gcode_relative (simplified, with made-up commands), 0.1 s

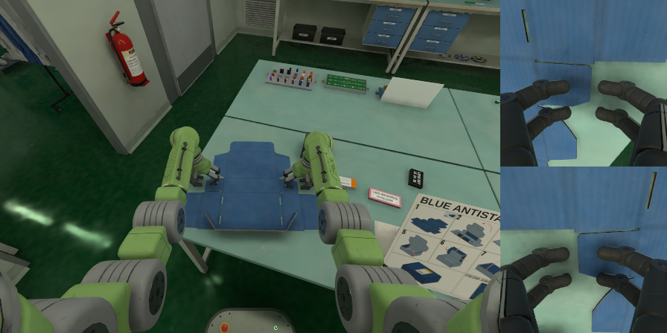R 618 -194 831, 0 14 -99, 1 99 14, 30, tips 18 -23 130, 18 23 131, -18 23 131, -18 -23 131. L 623 182 844, -1 -14 -99, 1 99 -14, 30, tips 19 23 131, 18 -23 130, -18 -23 130, -18 23 130. Base. Head 0 52. Camera 111 0 1603, 62 0 -79, 0 -100 0

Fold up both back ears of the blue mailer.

T1 G91 G1 X0.0 Y0.9 Z-1.3 A0.0 B0.0 C0.0 S30.4
T2 G91 G1 X-0.3 Y-0.8 Z-5.1 A0.0 B-0.2 C-0.2 S29.9
